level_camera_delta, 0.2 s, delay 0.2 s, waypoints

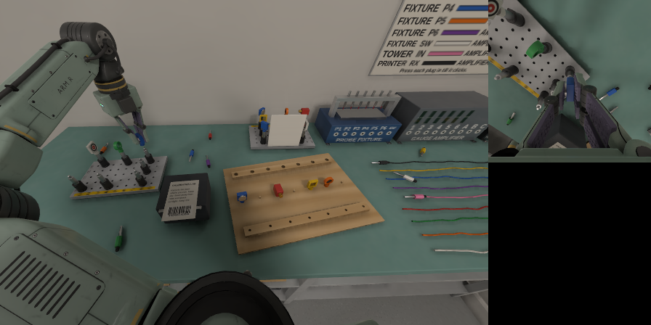R -325 327 445, 0 100 0, 62 0 79, 12. Base. Camera 452, 0 70 71, 100 0 0

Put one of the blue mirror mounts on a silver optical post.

R500514500500500500488 B499500500
